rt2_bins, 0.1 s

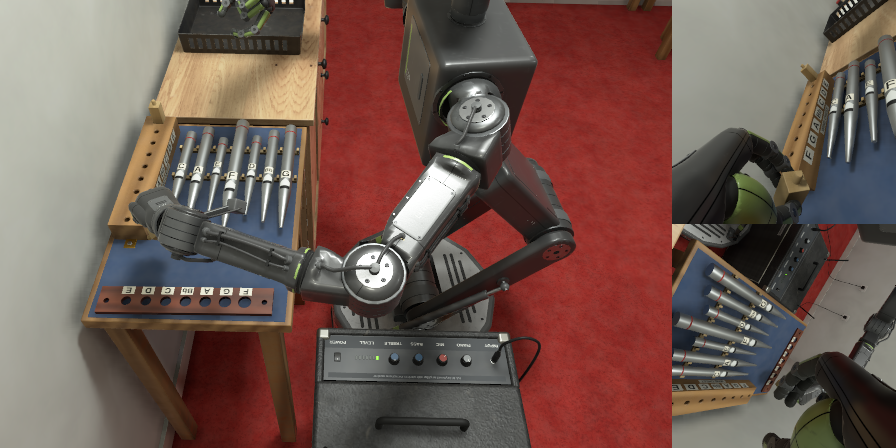R 457 -160 1109, 82 28 -51, -53 71 -47, 35, tips 15 22 124, 24 72 125, 6 72 125, -10 40 66, -21 39 59. L 603 203 915, 26 -21 -94, -41 86 -31, 18, tips 15 -31 123, 23 -65 125, 6 -65 124, -10 -43 56, -22 -42 51. Base. Camera 356 858 1717, -8 -61 -79, -99 11 1

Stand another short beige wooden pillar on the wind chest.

0 128 128 128 128 128 128 163 128 128 128 128 128 128 128 128 128 128 128 128 128 128 128 130 126 131 120 137 136 247 128 128 128 128 128 128 128 128 128 128 128 128 128 128 128 128 128 128
